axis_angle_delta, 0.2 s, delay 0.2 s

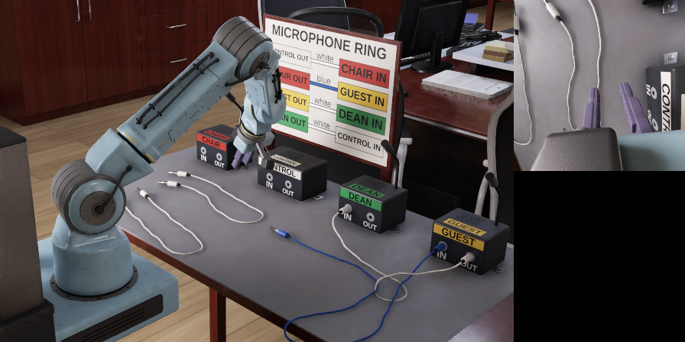R 598 159 95, -2 45 -89, 100 3 -1, 27. Base. Camera -639 -1116 814, 66 64 -39, 70 -71 1

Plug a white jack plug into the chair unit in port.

position: -0.8 11.2 -0.2; rotation: 0.01 -0.01 1.00 17.6
